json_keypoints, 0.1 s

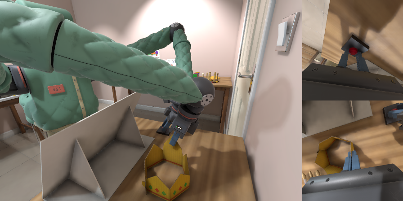R 720 180 108, -34 -10 -93, -28 96 0, 1. L 548 326 32, -47 -23 -86, 64 -75 -15, 25. Base. Camera 969 -152 423, -69 64 -35, 70 72 -6
{"right": {"points": [760.7, 191.8, 220.2, 722.7, 169.9, 108.0, 716.7, 190.1, 108.1]}, "left": {"points": [603.6, 353.2, 134.6, 562.3, 309.2, 28.4, 533.3, 343.2, 35.2]}, "base": [0.0, 0.0, 0.000]}

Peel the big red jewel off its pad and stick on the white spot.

{"right": {"points": [760.5, 192.0, 220.4, 722.5, 170.4, 108.2, 716.7, 190.0, 108.2]}, "left": {"points": [610.8, 344.6, 133.8, 562.4, 308.8, 27.7, 535.1, 341.0, 38.3]}, "base": [-0.1, -0.1, 0.000]}
